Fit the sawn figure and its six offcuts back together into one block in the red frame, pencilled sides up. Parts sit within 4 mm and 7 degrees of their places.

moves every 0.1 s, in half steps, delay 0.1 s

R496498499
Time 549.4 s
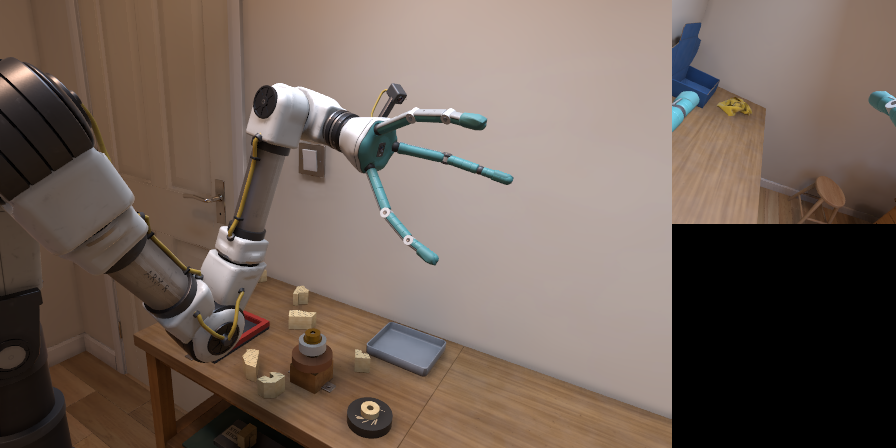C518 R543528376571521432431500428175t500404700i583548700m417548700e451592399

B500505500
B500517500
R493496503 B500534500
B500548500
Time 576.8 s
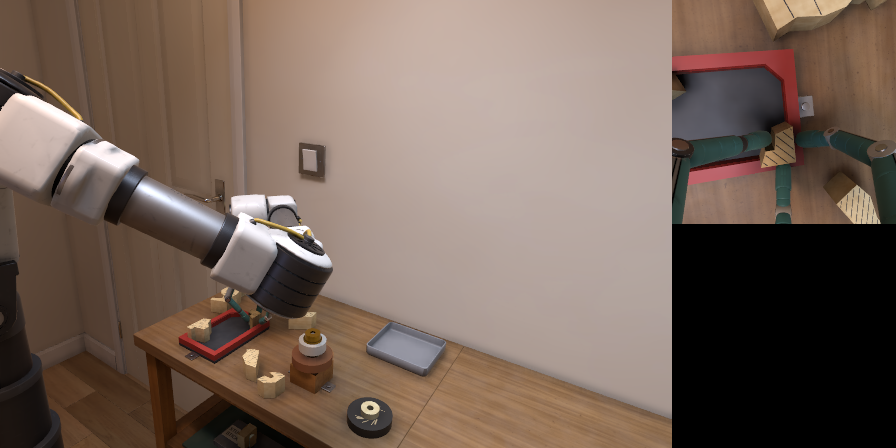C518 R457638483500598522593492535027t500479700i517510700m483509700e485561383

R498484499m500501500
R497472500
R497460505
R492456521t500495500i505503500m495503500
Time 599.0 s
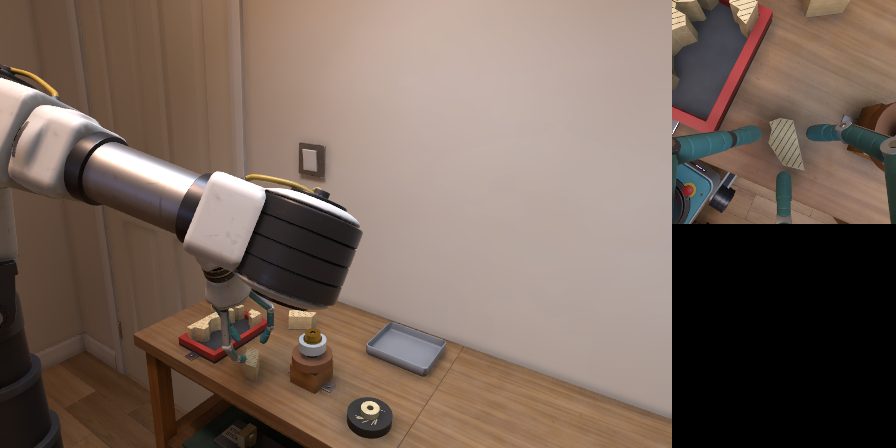C518 R460630440514594530578508439049t500469700i527516700m474515700e492536344

hold
hold
R497504500
R497512500
R497524500e499502504
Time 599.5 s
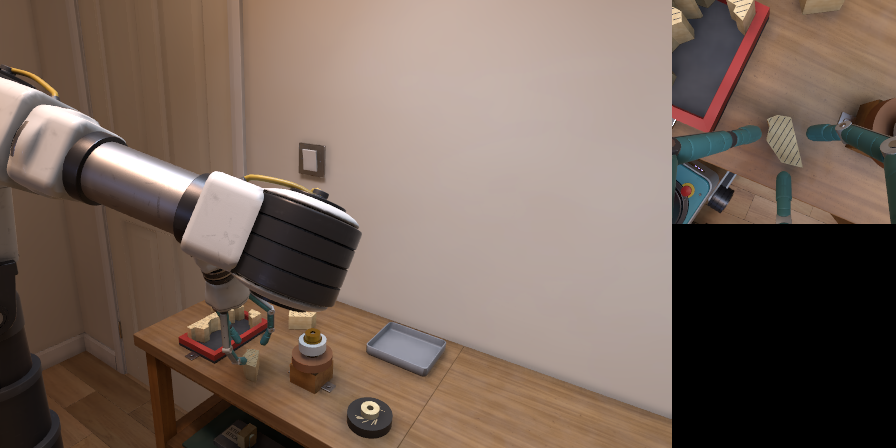C518 R461630439515594530578507438049t500469700i527516700m474515700e492536344

R497534500
R499540502
R497542500t500503500i497499500m502499500
R497536500501500498500t500504499i495497498m506497498
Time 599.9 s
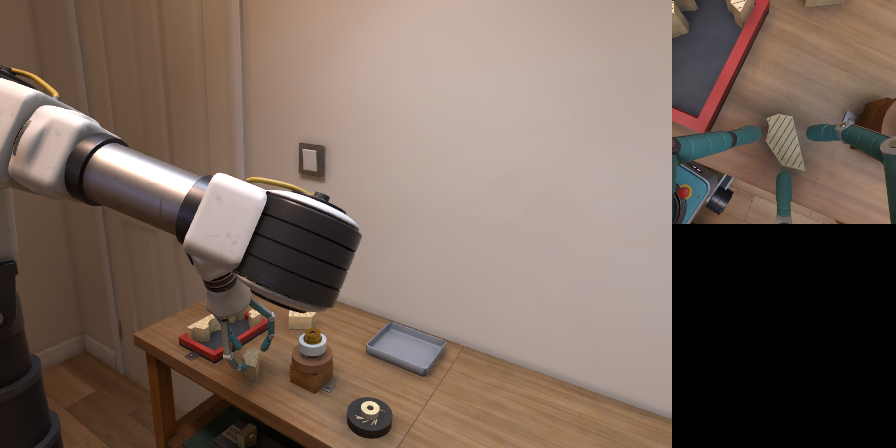C518 R461635439515594530578507438049t500469700i527516700m474515700e492537345

R497528500t500502500i498499500m501499500
hold
R497508500
hold
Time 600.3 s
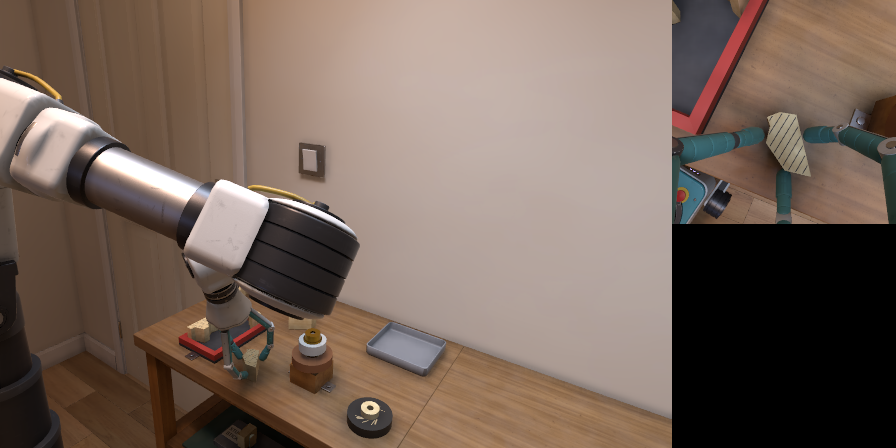C518 R461640440516594531578507438044t500471699i524514699m476514700e491539346

Rt500503500i497498500m503499500
Rt500505500i495497500m505497500
Rt500505500m505497500
Rt500505500i495497500m505497500
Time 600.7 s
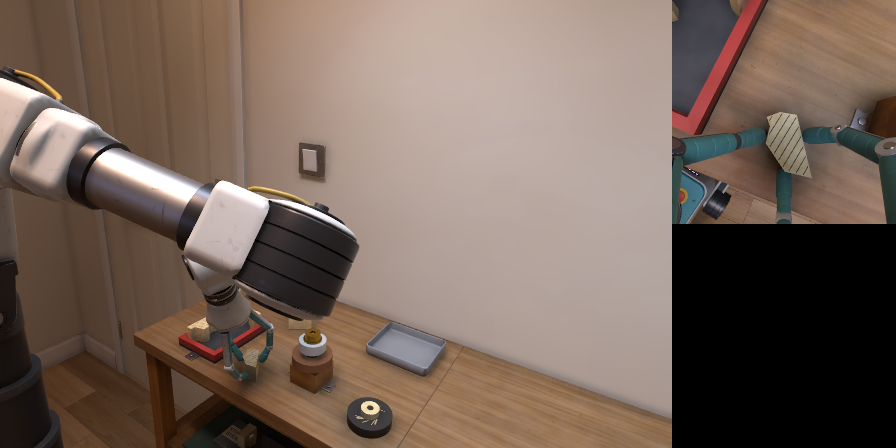C518 R461640440516594531578507438038t500474700i522513700m478513700e491540346

Rt500503499i495497498m505497498
Rt500507497i490494496m510495496
Rt500507498
hold
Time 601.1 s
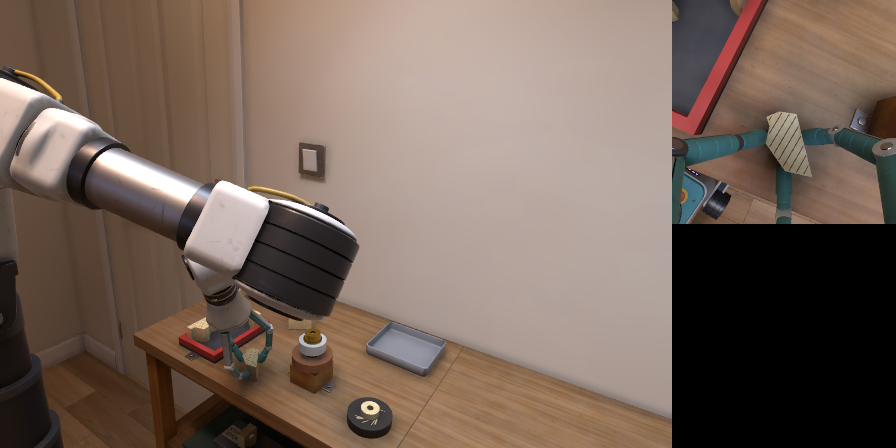C518 R461640440516594531578507438034t500476699i520512699m480511699e491540346

Rm508496498
Ri491495498
hold
hold
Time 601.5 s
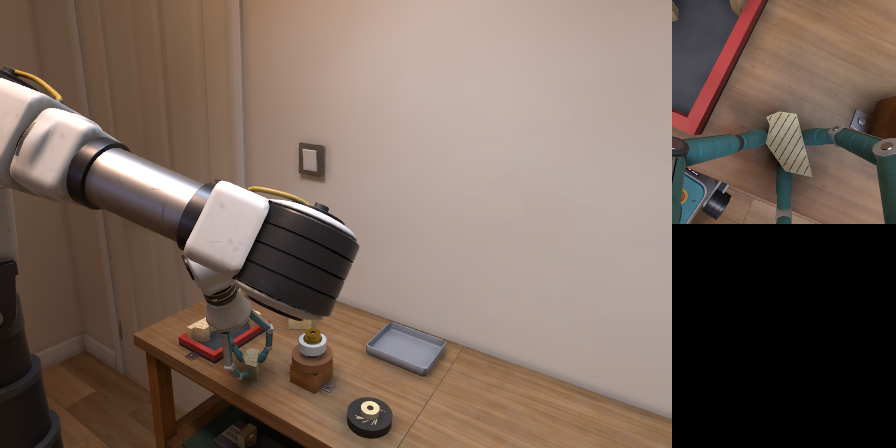C518 R461640440516594531578507438034t500477699i521512699m480511699e491540346

R497488500
R494476505500504500500
R484456530497516500500
R471440562496534502500
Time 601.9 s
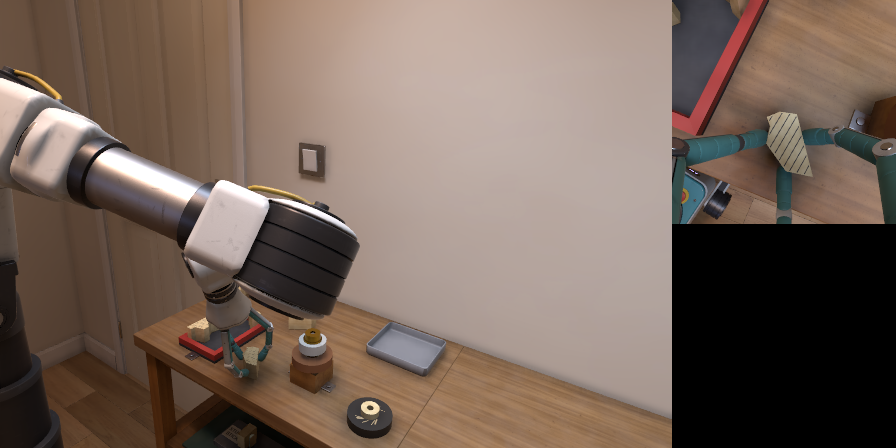C518 R461639440516594531578507437034t500477699i521512699m480511699e491539346

R452430606495556504500
R439432638495574504500e501556706
R431446652496584502500i491493497e481564731
R432464648497582500500
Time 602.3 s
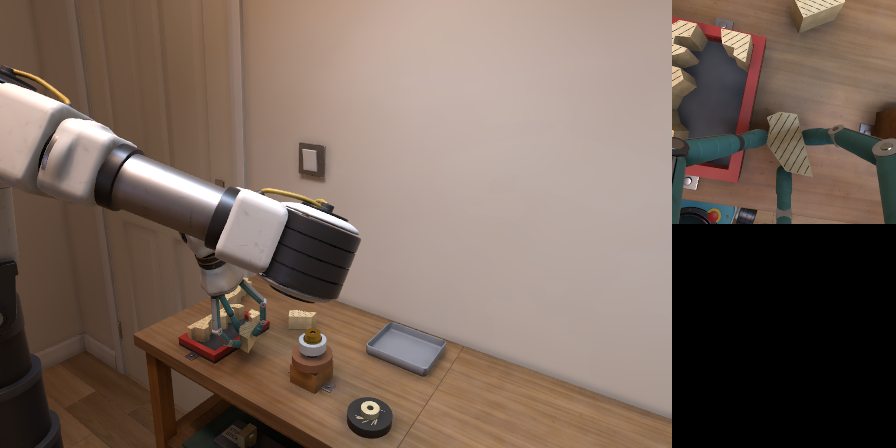C518 R455630454521595523557507418034t500477699i521512699m480511699e493545364

R444484614498564499500
R461496576500544497500
R478502538
R490500515501512498500
